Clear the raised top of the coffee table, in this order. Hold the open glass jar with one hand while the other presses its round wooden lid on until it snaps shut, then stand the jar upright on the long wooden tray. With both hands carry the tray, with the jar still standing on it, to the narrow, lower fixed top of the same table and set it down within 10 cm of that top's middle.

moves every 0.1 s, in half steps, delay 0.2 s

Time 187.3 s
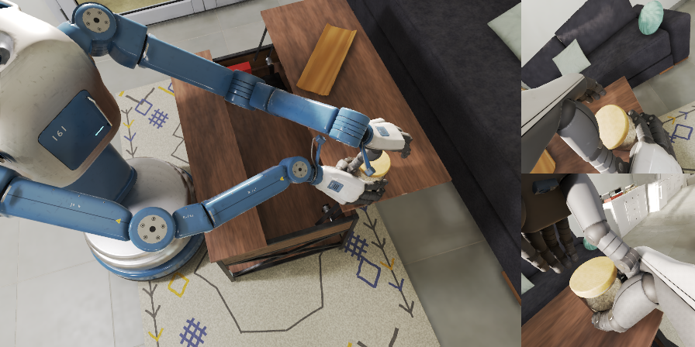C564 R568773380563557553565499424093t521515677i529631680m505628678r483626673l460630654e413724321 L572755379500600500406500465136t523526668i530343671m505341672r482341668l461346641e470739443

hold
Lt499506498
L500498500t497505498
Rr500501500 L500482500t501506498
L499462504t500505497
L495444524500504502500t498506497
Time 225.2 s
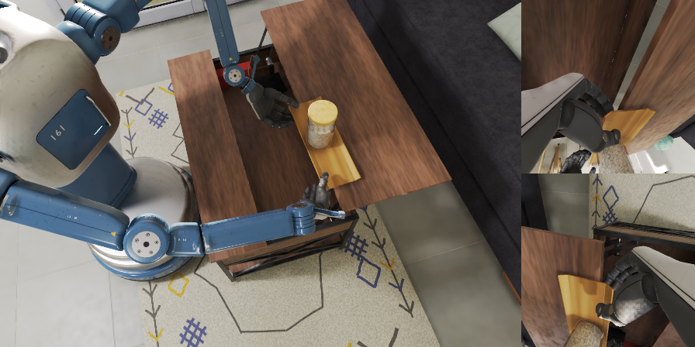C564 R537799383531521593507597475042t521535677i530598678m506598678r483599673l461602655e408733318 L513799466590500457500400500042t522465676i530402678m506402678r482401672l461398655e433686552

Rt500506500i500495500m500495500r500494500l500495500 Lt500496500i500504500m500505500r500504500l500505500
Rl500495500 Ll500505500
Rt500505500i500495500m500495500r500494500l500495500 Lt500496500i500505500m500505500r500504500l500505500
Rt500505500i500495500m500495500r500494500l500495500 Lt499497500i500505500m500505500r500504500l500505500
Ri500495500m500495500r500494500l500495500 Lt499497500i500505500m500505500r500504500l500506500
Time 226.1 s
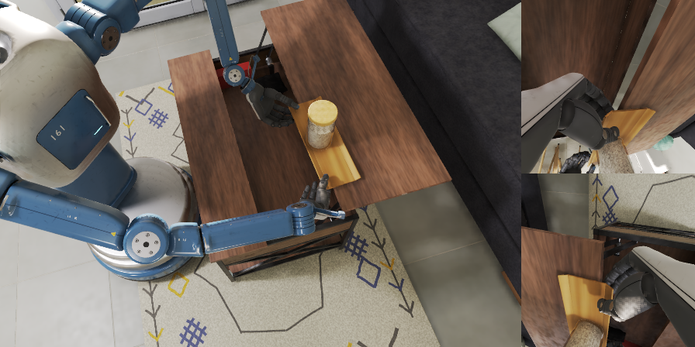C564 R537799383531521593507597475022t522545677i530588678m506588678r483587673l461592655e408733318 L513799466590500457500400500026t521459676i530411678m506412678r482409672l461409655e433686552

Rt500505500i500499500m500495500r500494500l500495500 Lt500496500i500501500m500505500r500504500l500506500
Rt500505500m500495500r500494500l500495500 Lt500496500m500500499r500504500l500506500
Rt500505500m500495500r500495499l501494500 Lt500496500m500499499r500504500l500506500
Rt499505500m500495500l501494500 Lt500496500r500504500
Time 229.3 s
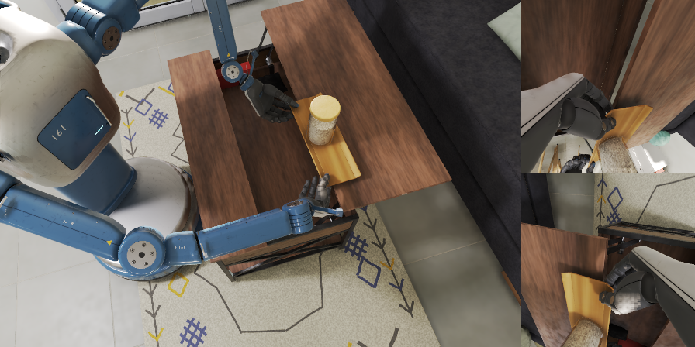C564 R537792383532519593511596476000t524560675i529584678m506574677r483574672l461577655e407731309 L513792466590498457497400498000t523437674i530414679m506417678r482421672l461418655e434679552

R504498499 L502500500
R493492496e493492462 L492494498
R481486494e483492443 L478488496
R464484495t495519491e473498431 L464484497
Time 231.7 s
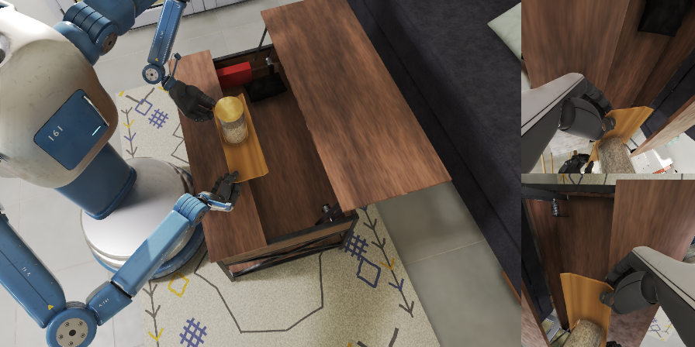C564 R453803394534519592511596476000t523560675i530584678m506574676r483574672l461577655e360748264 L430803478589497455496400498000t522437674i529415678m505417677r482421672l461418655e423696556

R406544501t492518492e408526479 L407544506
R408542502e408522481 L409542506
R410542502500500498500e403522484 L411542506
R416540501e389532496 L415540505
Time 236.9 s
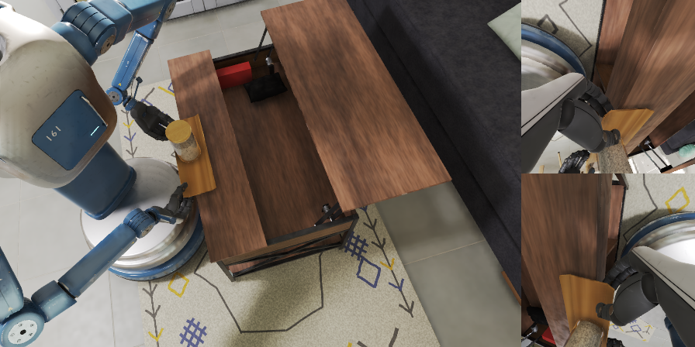C564 R400837396533522592507597475042t521535677i530598678m505598678r482599672l461602655e308770270 L378836480590500455500400499042t521465676i530402678m506402678r482401672l461399655e388735553

R487500463 L454500523500500502500
R486500460 L460496516503500507500
R483498464499500504500 L470492506506502511500
R482488486496498511500e489472473 L487486493510502520500
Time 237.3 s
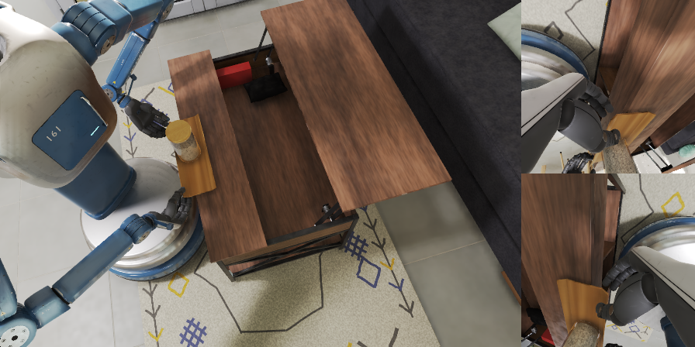C564 R398836389533522592507596475042t521535677i530598678m505599678r482599672l461602655e305766265 L370836484589501455500400499042t521465676i530402678m506402678r482401672l461399655e385736554

R485478515494496517500 L503482484513502525500
R487472534494494521500 L513480478515502528500
R484474538491494523500 L513480476515502528500
R488474536492494519500 L511480476513502527500
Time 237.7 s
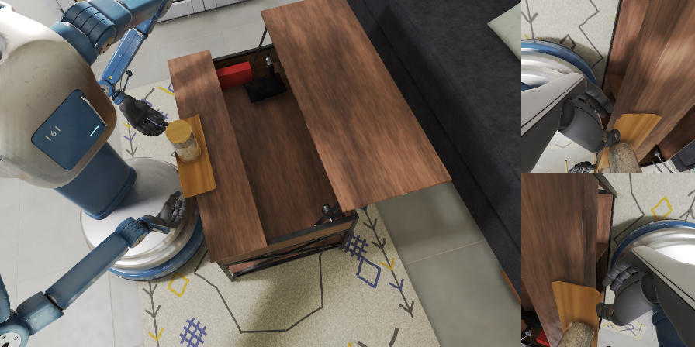C564 R394833386531526592501596472042t521535677i530598678m505599678r482599672l461602655e305762262 L366834484588515455513401492042t521465676i530402678m506402678r482401672l461399655e388731556

R493480533495494515500 L511480476513502527500
R502490529498496510500 L513482476513502527500
R509498526 L515484477511502525500
R516502522 L519490479507502516500
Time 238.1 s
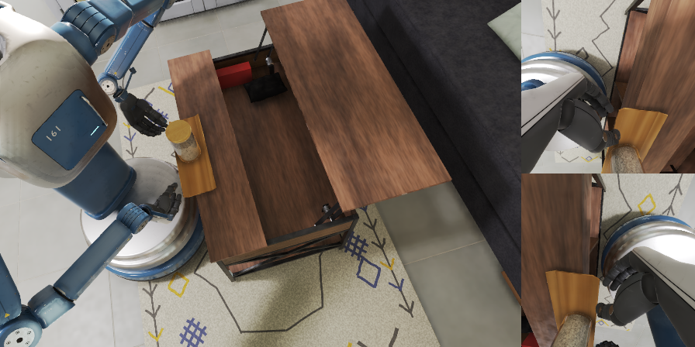C564 R391828393524534591489594467042t521535677i530598678m505599678r482599672l461602655e313765265 L368830479582537457532407482042t521465676i530402678m506402678r482401672l461399655e397723558

R521504519 L524496480504502509500
R525502515e514502503 L531500488
R530502514 L533504497
R532502513 L531504506
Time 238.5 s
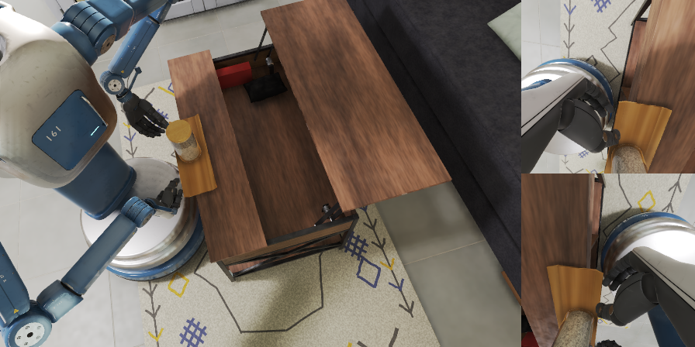C564 R393828397522535591487594467042t521535677i530598678m505599678r482599672l461602655e317768268 L370828474576550459544414476042t521465676i530402678m506402678r482401672l461399655e403719558

R530504514 L536504512
R528504512 L540504514
R533502511 L540504514
R538500514500500498500i502500500 L536504513i501500501
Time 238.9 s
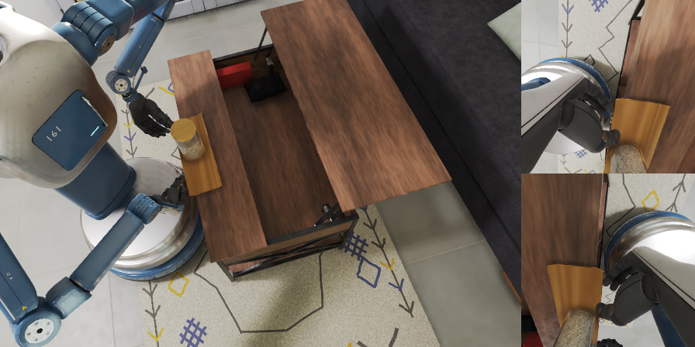C564 R398828400522535591487593467042t521535677i529598678m505599678r482599672l461602655e322769270 L377828475576551459545414476042t521465676i529402678m506402678r482401672l461399655e408716558

R532500513 L542508515i502500501
R521500506i501492498 L531508510i502499501
R508502502i500493499
Ri500494499 L502502500
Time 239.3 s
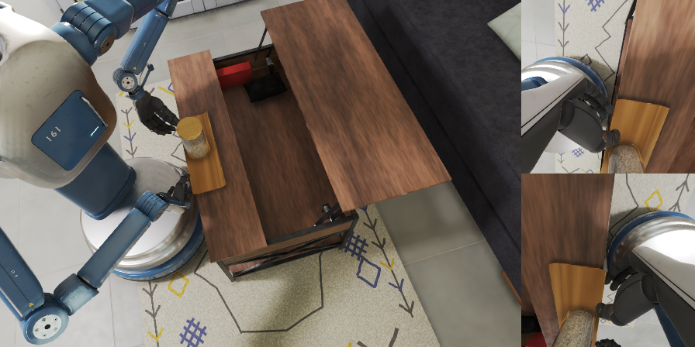C564 R403828402522535591487593467045t521535677i530603679m505599678r482599672l461602655e327770273 L382827477576551459545414476041t521465676i529403678m506402678r482401672l461399655e412710558

Ri500494499 L502504500i501499500
R502502500
hold
R501500494 L497502505
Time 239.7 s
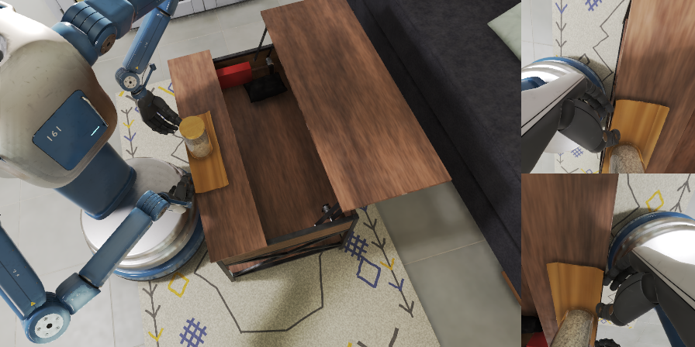C564 R404828402522535591487594467042t521535677i530598678m505599678r482599672l461602655e327770273 L385827478576551459544414476042t521465676i530402678m506402678r482401672l461399655e413710558

R495496483 L487500514
R489490465i500499500e470472459 L473496523
R483484452i500502501e462462447 L459494532i499501500
R481480445i500503501e454458444 L452492537
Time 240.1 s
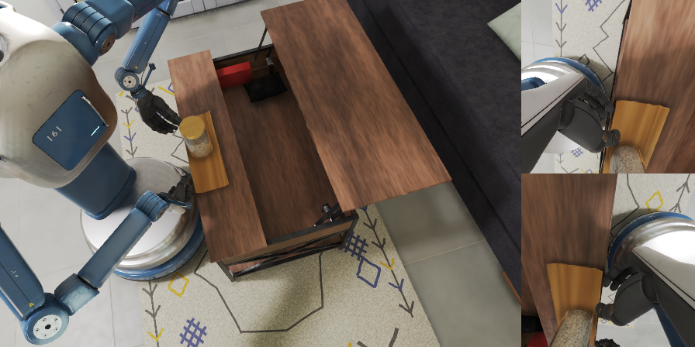C564 R404827401522535591487594467040t521535677i530595677m505599678r482599672l461602655e326770272 L384827479576550459544414476042t521465676i531401678m506402678r482401672l461399655e412710558

R479480445i500503501e450458445 L454492537
R483484454e455460452 L461492531
R489488465 L471496523
R494492480 L483498513
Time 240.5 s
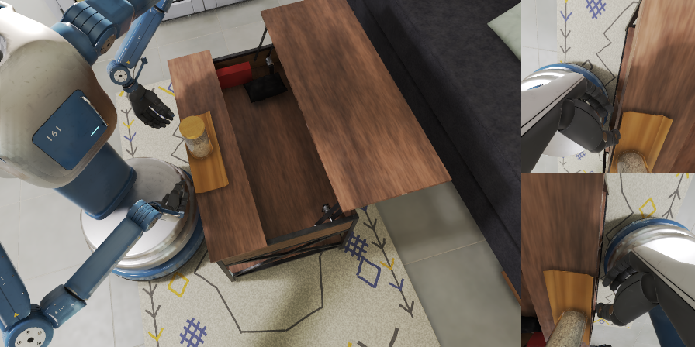C564 R400823391522535591487593467042t521535677i530597678m505599678r482599672l461602655e320763263 L375825485576550458544414476042t521465676i530402678m506402678r482401672l461399655e410708559

L494502507
R500504498
L502504500
R502504500
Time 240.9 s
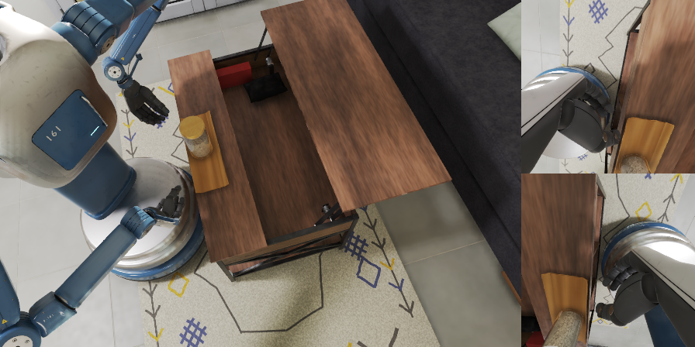C564 R397820385522535591487594467042t521535677i530598678m505599678r482599672l461602655e317759259 L370824489576550458544414476042t521465676i530402678m506402678r482401672l461399655e409708560

hold
hold
R500502500 L500502500
hold
R500502500
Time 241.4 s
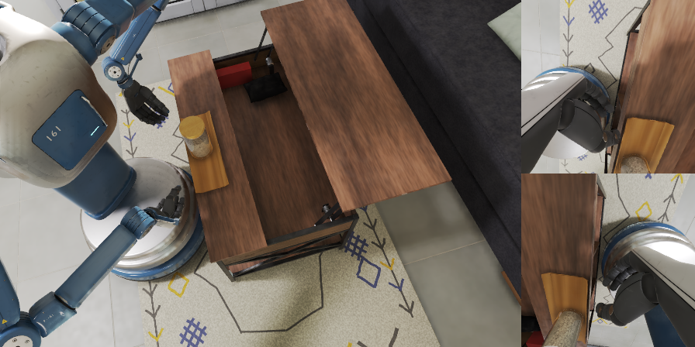C564 R397820385522535591487594467042t521535677i530598678m505599678r482599672l461602655e317759259 L370824489576550459544414476042t521465676i530402678m506402678r482401672l461399655e409708560

hold
hold
hold
hold
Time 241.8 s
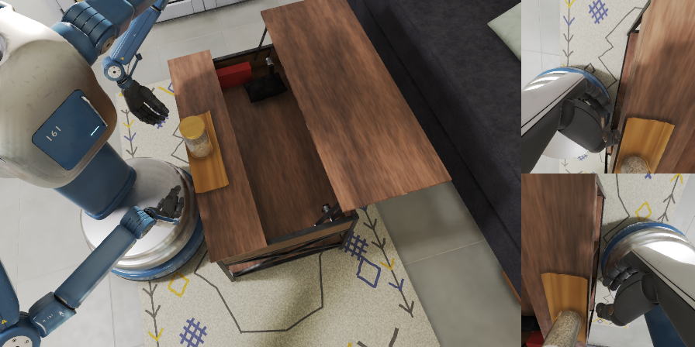C564 R397820385522535591487594467042t521535677i530598678m505599678r482599672l461602655e317759259 L370824489576550459544414476042t521465676i530402678m506402678r482401672l461399655e409708560

hold
hold
hold
hold
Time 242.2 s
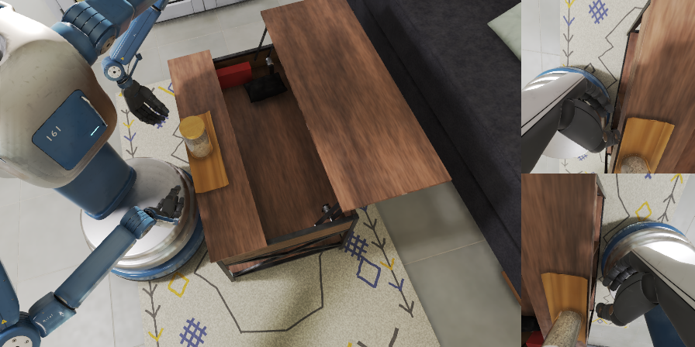C564 R397820385522535591487594467042t521535677i530598678m505599678r482599672l461602655e317759259 L370824489576550459544414476042t521465676i530402678m506402678r482401672l461399655e409708560

done
